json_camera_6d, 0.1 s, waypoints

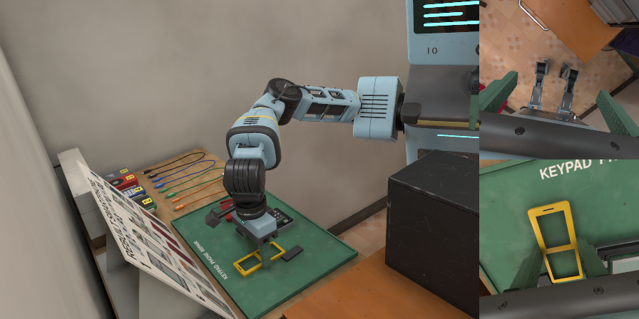R 43 216 824, 15 88 44, -52 -31 80, 47. L 519 -68 706, 15 88 45, -87 -10 48, 110. Base. Camera 1427, -15 -88 -45
{"right": {"position": [0.043, 0.216, 0.824], "rotation": [-0.841, 0.351, -0.412, -0.519, -0.309, 0.797], "gripper": 0.047}, "left": {"position": [0.519, -0.068, 0.706], "rotation": [-0.473, 0.462, -0.750, -0.869, -0.102, 0.484], "gripper": 0.110}, "base": [0.000, 0.000, 0.000]}

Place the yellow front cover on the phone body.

{"right": {"position": [0.043, 0.214, 0.823], "rotation": [-0.844, 0.350, -0.407, -0.514, -0.308, 0.801], "gripper": 0.043}, "left": {"position": [0.519, -0.068, 0.706], "rotation": [-0.473, 0.462, -0.750, -0.869, -0.102, 0.485], "gripper": 0.110}, "base": [0.000, 0.000, 0.000]}
